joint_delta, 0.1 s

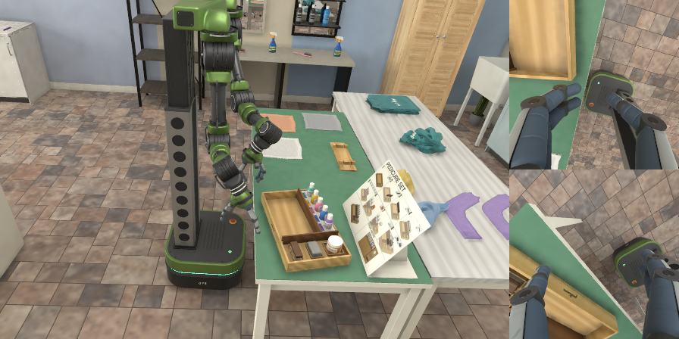R joints 80 0 111 31 -85 132, 207 -620 936, 0 0 -100, -88 47 0, 126, tips 0 -75 146, 12 74 147, -12 74 147. L joints -68 38 61 39 -103 86, 242 -354 958, 3 0 -100, -98 -19 -3, 36, tips 0 27 146, 12 -27 146, -12 -26 147. Torso joints 705. Base. Camera 215 -1642 1866, 2 83 -56, 100 2 7

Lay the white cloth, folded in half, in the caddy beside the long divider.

R500501498500500500500 L500502497500501499499t500500500i500500500m500500500 B475550498
